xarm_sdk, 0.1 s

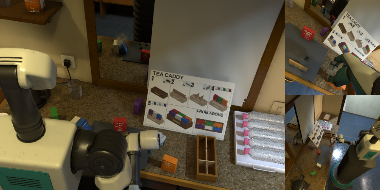R 370 -289 127, 0 0 -100, 99 -17 0, 20, tips 15 30 125, 24 64 126, 6 64 125, -10 40 66, -21 40 59. Base. Camera -468 -310 1230, 73 6 -68, 11 -99 3
arm.set_servo_cartesian([370.0, -288.6, 126.7, 179.8, 0.3, 80.3])
arm.set_gripper_position(175)
arm.move_thumb(14.8, 29.5, 124.5)
arm.move_index(24.1, 64.5, 125.8)
arm.move_middle(6.5, 64.1, 125.1)
arm.move_ring(-9.8, 40.3, 66.2)
arm.move_little(-21.1, 39.5, 59.2)
base.move(0.0, 0.0, 0.0)

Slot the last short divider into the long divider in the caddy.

arm.set_servo_cartesian([368.9, -289.7, 126.5, 179.8, 0.2, 80.3])
arm.set_gripper_position(173)
arm.move_thumb(14.8, 29.0, 124.6)
arm.move_index(24.2, 64.5, 125.8)
arm.move_middle(6.5, 63.6, 125.3)
arm.move_ring(-9.8, 40.4, 65.6)
arm.move_little(-21.7, 39.3, 58.6)
base.move(-6.1, 39.7, 2.0)
